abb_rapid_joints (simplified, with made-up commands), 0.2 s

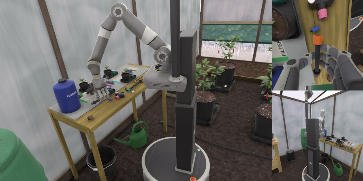R joints -11 37 10 114 -22 35 -135, 521 162 68, 0 0 -100, -91 40 -1, 10, tips 0 -18 175, 30 15 178, 0 16 178, -30 16 178. Torso joints 859. Base. Camera -305 1229 794, 39 -79 -47, -92 -38 -11
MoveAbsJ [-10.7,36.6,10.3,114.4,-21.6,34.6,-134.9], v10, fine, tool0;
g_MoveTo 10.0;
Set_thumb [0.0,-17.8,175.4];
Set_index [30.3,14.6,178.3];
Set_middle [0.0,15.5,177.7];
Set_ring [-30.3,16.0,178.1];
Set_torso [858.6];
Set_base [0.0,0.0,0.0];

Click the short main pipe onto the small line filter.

MoveAbsJ [-8.8,32.0,8.5,113.2,-18.1,41.1,-129.1], v300, fine, tool0;
g_MoveTo 0.0;
Set_thumb [0.0,3.0,166.9];
Set_index [30.3,2.7,173.4];
Set_middle [0.0,5.8,174.2];
Set_ring [-30.3,4.2,173.3];
